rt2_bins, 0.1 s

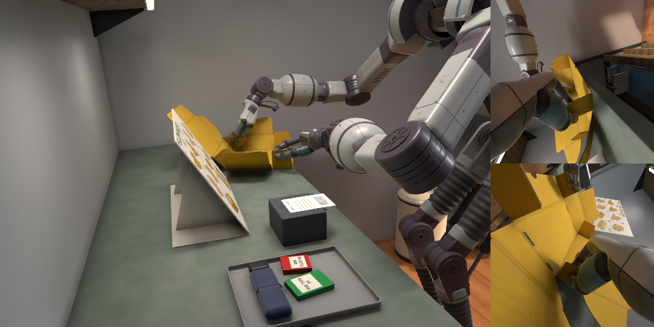R 742 -403 55, 60 -8 -79, 13 99 0, 0, tips 21 48 152, 29 65 154, 6 66 154. L 594 -133 59, 93 -14 -34, 15 99 -1, 0, tips 22 -48 152, 29 -66 154, 6 -65 153. Base. Camera 751 1185 489, -2 -95 -32, -100 5 -8

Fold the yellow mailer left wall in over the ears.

0 128 128 128 128 128 128 255 128 128 128 128 128 128 128 128 128 129 128 128 128 131 128 255 128 128 128 128 128 128 128 128 128 128 128 128
